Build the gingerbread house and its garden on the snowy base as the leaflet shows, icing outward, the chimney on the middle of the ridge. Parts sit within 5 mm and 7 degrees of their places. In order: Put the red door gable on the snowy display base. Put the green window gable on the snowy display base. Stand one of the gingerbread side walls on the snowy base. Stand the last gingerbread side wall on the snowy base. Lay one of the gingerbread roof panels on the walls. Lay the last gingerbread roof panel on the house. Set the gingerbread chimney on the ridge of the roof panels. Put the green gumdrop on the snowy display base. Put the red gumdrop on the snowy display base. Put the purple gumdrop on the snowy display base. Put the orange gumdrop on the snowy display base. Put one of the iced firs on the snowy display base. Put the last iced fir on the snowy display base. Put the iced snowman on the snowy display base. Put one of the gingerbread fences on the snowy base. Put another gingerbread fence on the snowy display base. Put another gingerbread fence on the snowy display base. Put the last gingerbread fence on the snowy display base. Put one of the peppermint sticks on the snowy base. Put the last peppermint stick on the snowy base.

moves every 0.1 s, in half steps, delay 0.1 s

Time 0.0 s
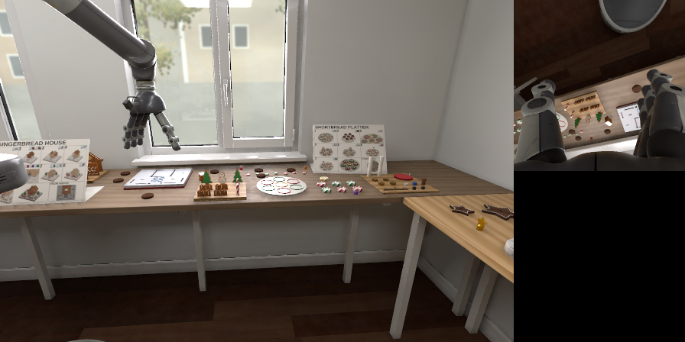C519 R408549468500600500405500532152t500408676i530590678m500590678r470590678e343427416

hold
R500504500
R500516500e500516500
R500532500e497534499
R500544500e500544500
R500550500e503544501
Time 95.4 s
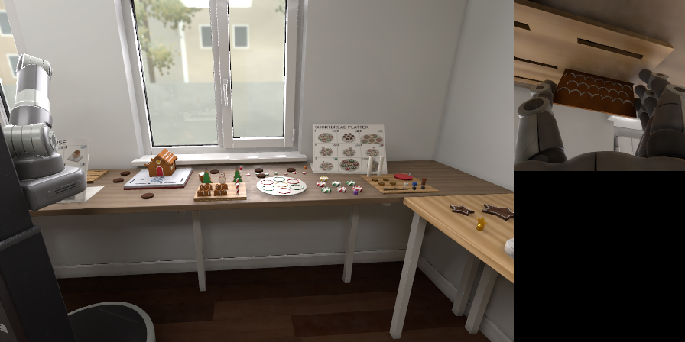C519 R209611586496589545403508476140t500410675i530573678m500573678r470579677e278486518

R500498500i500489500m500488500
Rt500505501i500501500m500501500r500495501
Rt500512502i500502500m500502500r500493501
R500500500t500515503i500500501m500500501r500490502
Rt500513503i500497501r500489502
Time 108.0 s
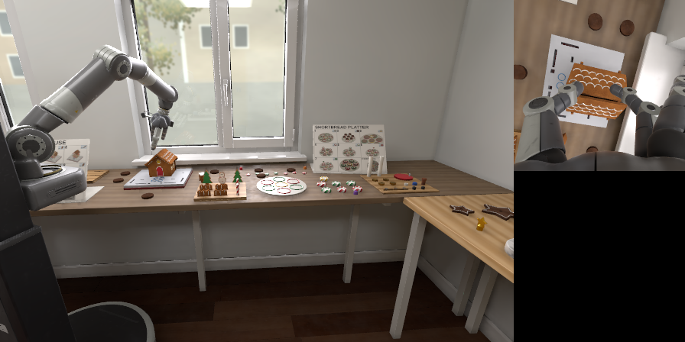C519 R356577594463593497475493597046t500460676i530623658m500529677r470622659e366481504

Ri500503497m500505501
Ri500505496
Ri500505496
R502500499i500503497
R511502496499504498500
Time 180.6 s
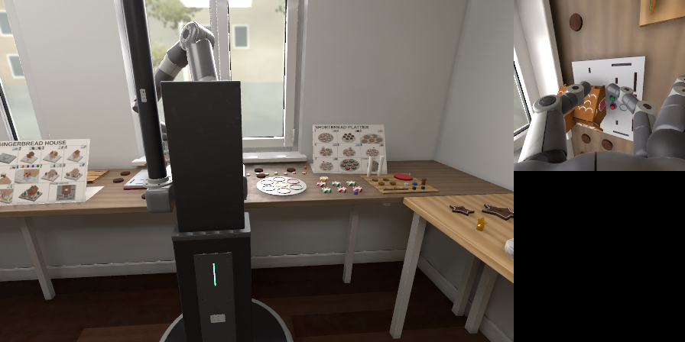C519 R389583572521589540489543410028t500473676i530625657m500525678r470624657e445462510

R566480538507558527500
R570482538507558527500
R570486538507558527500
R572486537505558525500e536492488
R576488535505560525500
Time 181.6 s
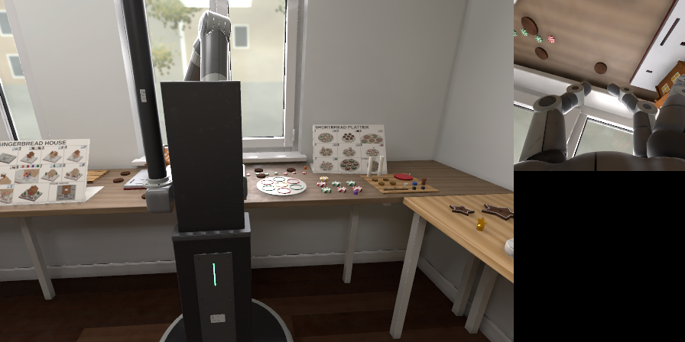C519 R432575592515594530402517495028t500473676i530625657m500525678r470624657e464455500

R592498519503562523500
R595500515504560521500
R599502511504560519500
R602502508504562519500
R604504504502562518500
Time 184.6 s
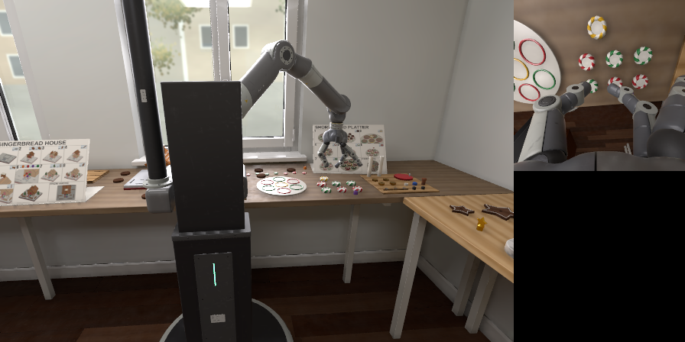C519 R595596550498600503598503479028t500473676i530625657m500525678r470624657e522482505

R566528449494558503500
R558526454494556501500
R547526459494552499500
R538524466494546499500
R529522473494542501500
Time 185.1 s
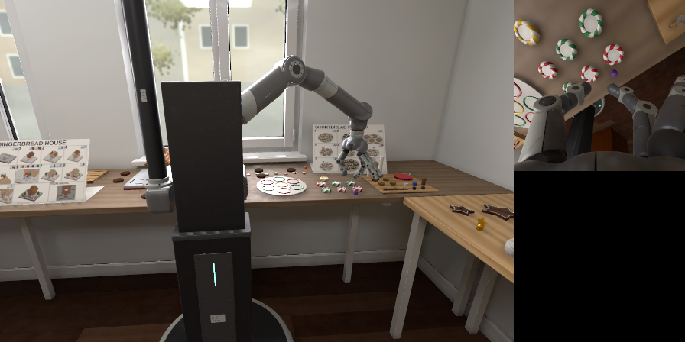C519 R610603538495600499575503434028t500473676i530625657m500525678r470624657e530492507

R521524478496534500500
R514532483496524500500
R507532491498514500500
R504526496498508500500
R500516498
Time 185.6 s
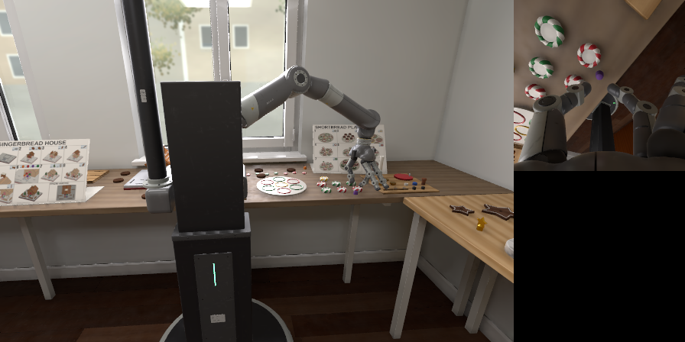C519 R616612532493600496552500415028t500473676i530625657m500525678r470624657e535501508

R500506500500500498500
R500502500
Re503496492
hold
hold
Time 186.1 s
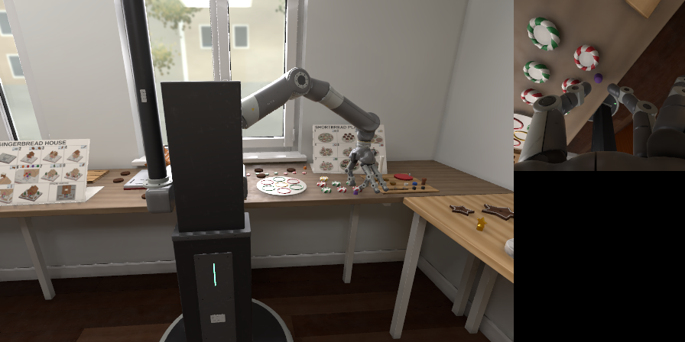C519 R616613532494600496552500414028t500473676i530625657m500525678r470624657e535501508

hold
hold
R498504500
R498512502
R498520502
R498524502
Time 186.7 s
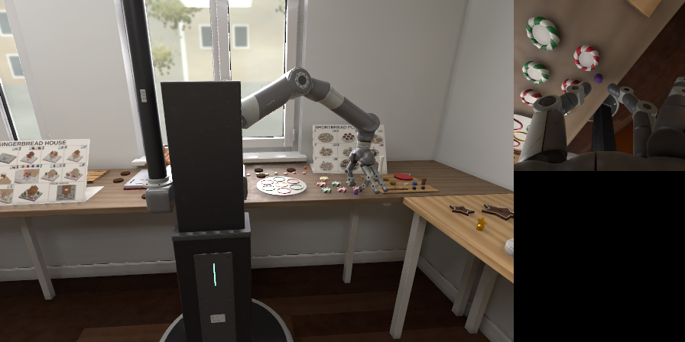C519 R615615532494600496552500414028t500473676i530625657m500525678r470624657e535502508

R498526500
R500524500
R500518500
R500512500
R500506500
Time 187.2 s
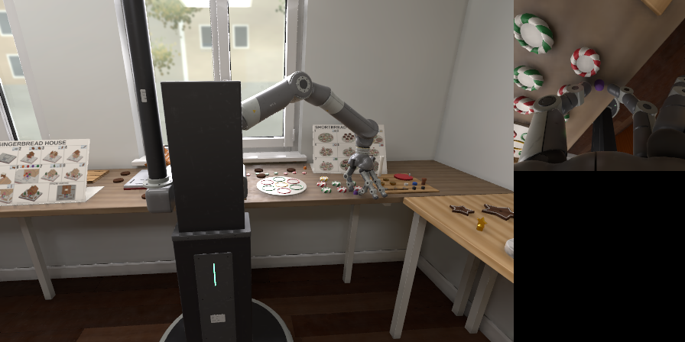C519 R615621532494600496552500414028t500473676i530625657m500525678r470624657e537505509

hold
Rt500504500m500495500
Rt500505500m500494500
Rt500505500
Rt500505500m500494500
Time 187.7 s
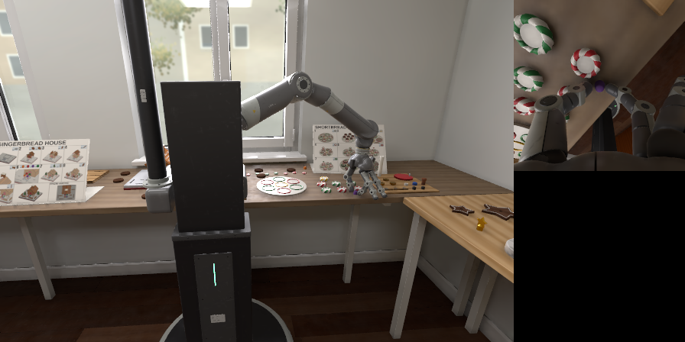C519 R615621533494600497552500415021t500476676i530625657m500520678r470624657e537505509

Rt500505500m500494500
Rt500505500m500494500
Rt500502500m500498500
Rt500503499i500499501m500495498r500498502
Ri500496504r500496504
Rt500505499i500494505m500494498r500495505
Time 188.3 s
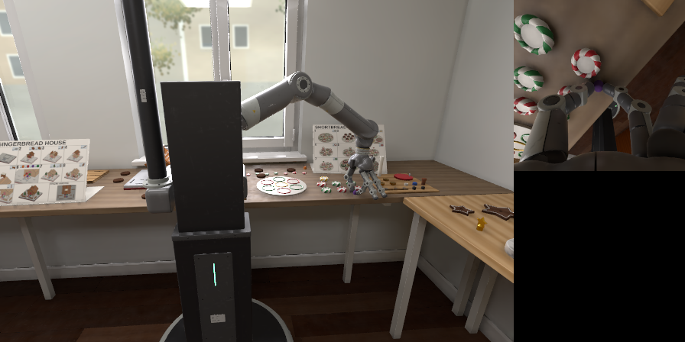C519 R615621533494600497552500415013t500479676i530625657m500516679r470624657e537505509

Rr500493506
Ri500496504r500494505
Ri500495504
Ri500497502r500497502
R500500496
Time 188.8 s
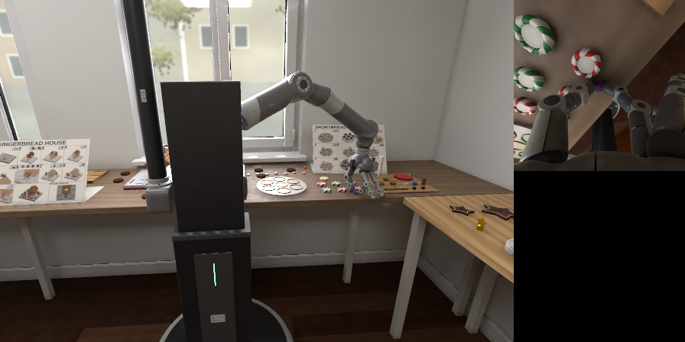C519 R615621533494600497552500415012t500480676i530617664m500515679r470616664e537505509

R498494496
R496478500i500505496r500497502
R492460503500498500500
R477446509
R458438515500496500500
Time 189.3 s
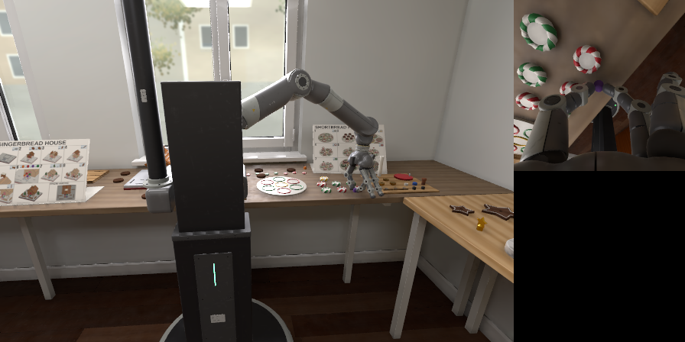C519 R614615533494600497553500415012t500480677i530612668m500516679r470612667e533499508

R439436525500494500500
R426440534500494500500
R419448541500494500500
R415454542500494500500
R412460544500494500500
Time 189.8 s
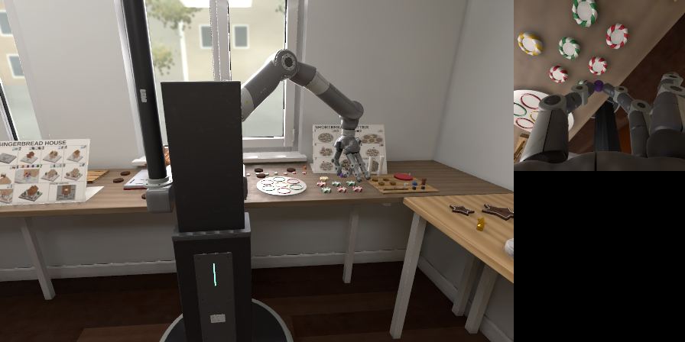C519 R595599541496600497557500418012t500480677i530612667m500516679r470611667e516480510

R410464546
R408470546500494500500
R408474546
R406476544500494502500e448468494
R406478544500494502500e451470492
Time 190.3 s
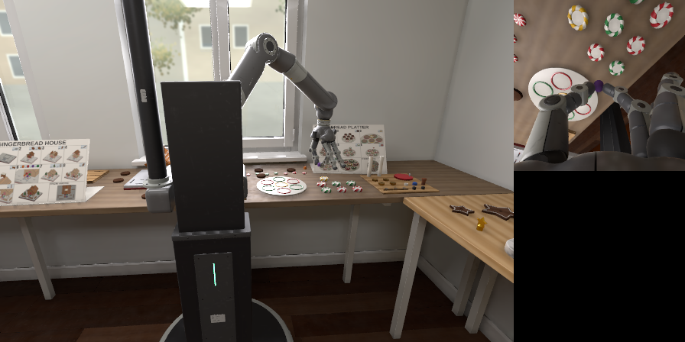C519 R572591553497600498560500420012t500480677i530612667m500516679r470611667e502471510

R405482541500494500500e451472492
R403484541500494500500
R403486539500494500500
R403488537500494500500
R401490535500494500500
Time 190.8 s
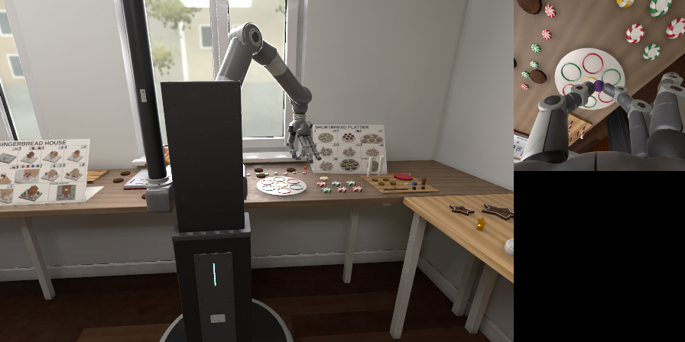C519 R545586564498600498565500424012t500480677i530612667m500516679r470611667e487463508

R400490533500494500500
R398492531500494500500
R398494529502494500500
R398496527502494500500
R399498523500494500500
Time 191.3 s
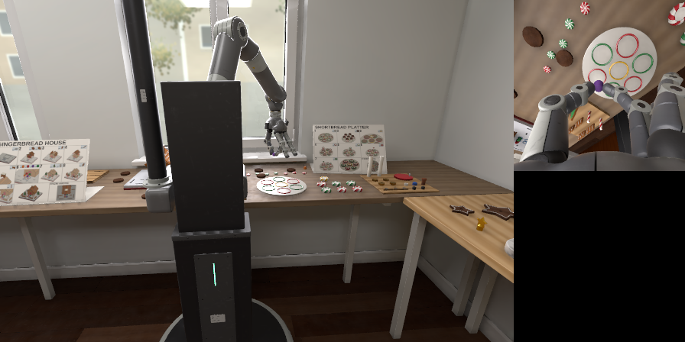C519 R514583574499600499569500428012t500480677i530612667m500516679r470611667e473458504

R397498520500492500500
R395500518502492500500
R396502514502492500500
R396504510500492500500
R396504510502492500500
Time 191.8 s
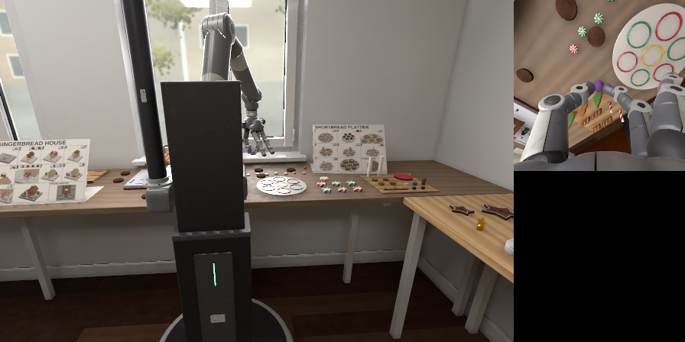C519 R485583578500600500574500433012t500480677i530612667m500516679r470611667e463456502

R395506506502492500500
R395506500502492500500e478498495
R395506500502490500500e478498495
R396508496502490500500e472500497
R394510492502490498500e470502499
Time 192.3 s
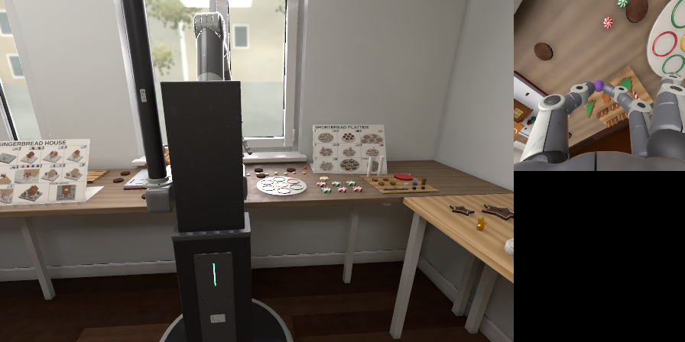C519 R456585579501600501580500440012t500480677i530612667m500516679r470611667e456455500

R397510488502490498500
R397512486502488500500
R397514482502488500500
R398514480502488500500
R398514476502486500500
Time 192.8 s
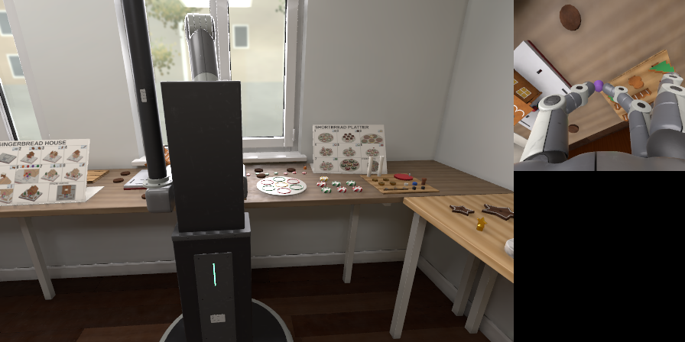C519 R429588576502600503585500447012t500480677i530612667m500516679r470611667e449456500

R401516472504486498500
R401518468504484498500
R401518464504482500500
R404518463504482500500
R406520461504480498500
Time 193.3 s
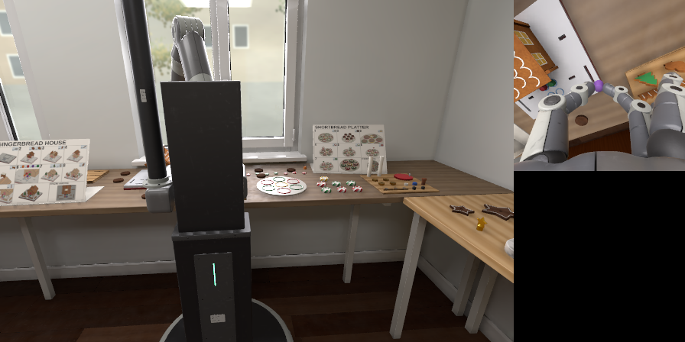C519 R401593568503600506592500461012t500480677i530612667m500516679r470611667e438458500

R406522457504478498500
R410522457506476501500e462514500
R420526465506476501500e464516502
R432528478506476501500e463520506
R454534501504482500500e466524516
